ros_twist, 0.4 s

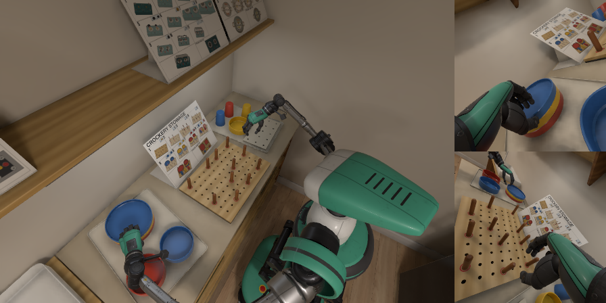R 521 -299 1084, 9 11 -99, 62 77 14, 40, tips 15 19 124, 23 74 125, 6 74 125, -10 40 66, -22 39 60. L 658 415 962, 44 -23 -87, -75 43 -49, 26, tips 15 -26 124, 21 -68 125, 4 -66 125, -12 -68 122, -27 -70 109. Base. Camera 190 495 1895, 34 -56 -75, -83 -55 4

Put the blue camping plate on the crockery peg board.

right_twist: {linear: {x: 0.000, y: 0.000, z: 0.000}, angular: {x: 0.00, y: 0.00, z: 0.00}}
right_gripper: {position: 0.040}
right_thumb: {thumb_x: 0.000, thumb_y: 0.000, thumb_z: 0.000}
right_index: {index_x: 0.000, index_y: 0.000, index_z: 0.000}
right_middle: {middle_x: 0.000, middle_y: 0.000, middle_z: 0.000}
right_ring: {ring_x: 0.000, ring_y: 0.000, ring_z: 0.000}
right_little: {little_x: 0.000, little_y: 0.000, little_z: 0.000}
left_twist: {linear: {x: 0.001, y: 0.000, z: -0.043}, angular: {x: 0.00, y: 0.00, z: 0.00}}
left_gripper: {position: 0.013}
left_thumb: {thumb_x: 0.000, thumb_y: -0.010, thumb_z: 0.000}
left_index: {index_x: 0.000, index_y: 0.008, index_z: 0.000}
left_middle: {middle_x: 0.000, middle_y: 0.010, middle_z: 0.000}
left_ring: {ring_x: 0.000, ring_y: 0.014, ring_z: 0.000}
left_little: {little_x: 0.000, little_y: 0.014, little_z: 0.000}
cmd_vel: {linear: {x: 0.000, y: 0.000}, angular: {z: 0.000}}
